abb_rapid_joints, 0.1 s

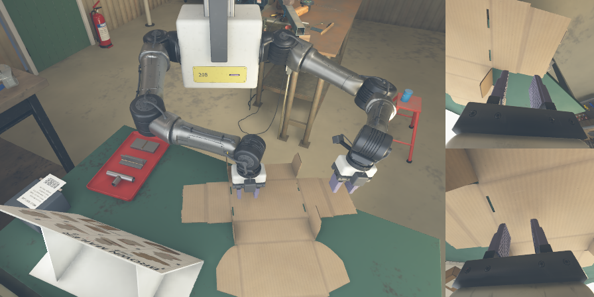R joints 83 0 -89 70 83 -88 66, 550 97 887, 0 1 -100, -8 100 1, 40. L joints 70 56 -63 89 86 -95 35, 559 373 935, 1 -16 -99, -8 98 -16, 40. Torso joints 258. Base. Camera 1096 42 1605, -72 -2 -70, -3 100 -1
T_ROB_R: MoveAbsJ [83.4,-0.5,-89.4,70.0,83.5,-88.0,65.9], vmax, fine, tool0;
T_ROB_R: g_MoveTo 39.8;
T_ROB_L: MoveAbsJ [70.3,56.4,-62.5,89.3,86.5,-95.3,35.2], vmax, fine, tool0;
T_ROB_L: g_MoveTo 40.3;
Set_torso [257.9];
Set_base [0.0,0.0,0.0];

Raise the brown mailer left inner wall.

T_ROB_R: MoveAbsJ [83.3,-0.5,-89.3,69.9,83.6,-88.0,65.8], vmax, fine, tool0;
T_ROB_L: MoveAbsJ [66.8,61.7,-62.6,92.4,85.6,-93.3,32.8], vmax, fine, tool0;
